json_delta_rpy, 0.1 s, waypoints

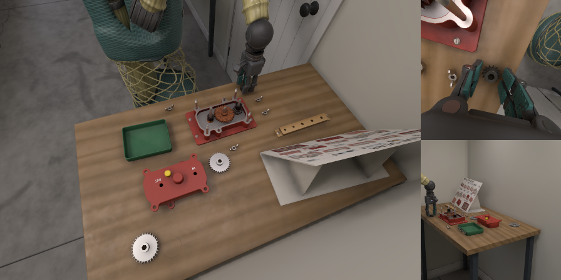R 519 -518 29, 0 0 -100, -39 92 0, 44. Base. Camera 370 -1129 672, 1 47 -88, 100 4 4

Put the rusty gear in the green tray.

{"arm": {"position": {"x": 0.0, "y": 0.0, "z": 10.0}, "rotation": {"roll": -0.1, "pitch": 0.3, "yaw": -0.6}}, "base": {"forward": -0.1, "left": 0.0, "turn_left": -0.1}}
